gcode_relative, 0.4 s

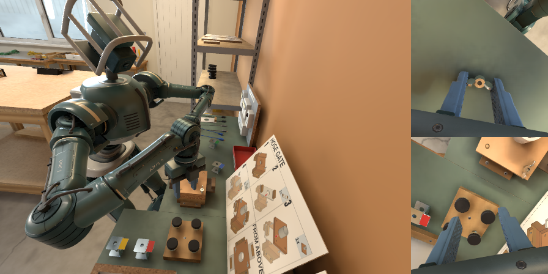R 408 -234 159, 0 0 -100, 62 78 0, 49. L 319 87 18, 0 0 -100, -57 82 0, 32. Base. Camera 543 -616 606, -18 83 -53, 97 25 6

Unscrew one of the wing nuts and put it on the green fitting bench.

T1 G91 G1 X28.6 Y75.4 Z-28.0 A-0.4 B0.1 C-15.8 S33.8
T2 G91 G1 X-0.4 Y-0.7 Z-2.8 A0.0 B0.0 C0.0 S43.8
